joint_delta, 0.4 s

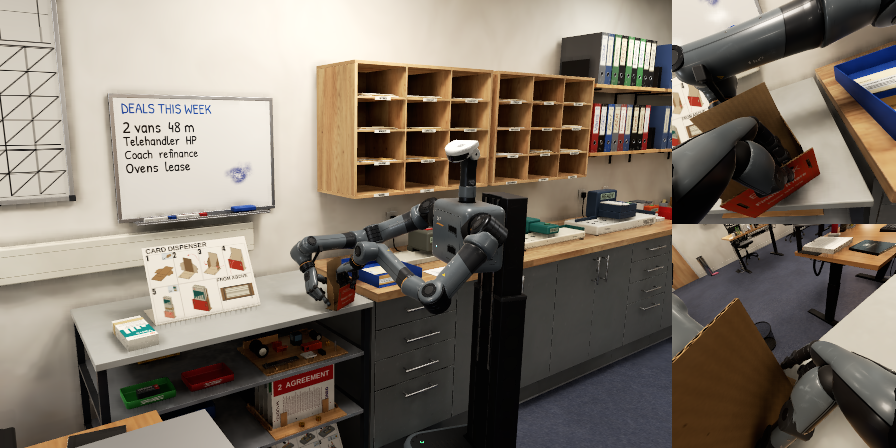R joints 46 45 -37 73 99 -94 -8, 538 -197 926, -72 12 -68, 50 77 -40, 67, tips 17 -13 122, 28 98 126, 6 44 75, -13 40 66. L joints 43 16 -58 106 39 -65 33, 453 -193 965, -16 -23 -96, -62 78 -8, 0, tips 17 -40 123, 24 -52 124, 6 -51 123, -13 -50 121. Torso joints 698. Base. Camera 1040 1784 1614, -25 -95 -19, -97 26 0

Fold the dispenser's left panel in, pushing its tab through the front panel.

R501499500497500500498502t500500500i501507498m500500500r500499500 L498499496492499503498500t504468484i498519491m500506497r500504498 B500500500
